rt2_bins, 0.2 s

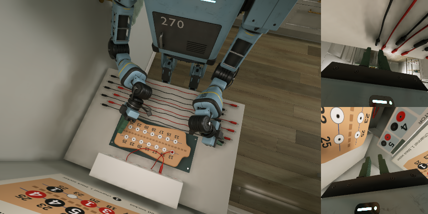R 516 -172 124, 88 -28 -39, 47 59 66, 22. L 409 301 48, 4 66 -75, -100 7 0, 22. Base. Camera 580 85 836, -30 -14 -94, -31 95 -5

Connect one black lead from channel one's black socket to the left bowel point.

0 115 97 118 129 150 82 205 127 129 128 130 130 127 205 128 128 128
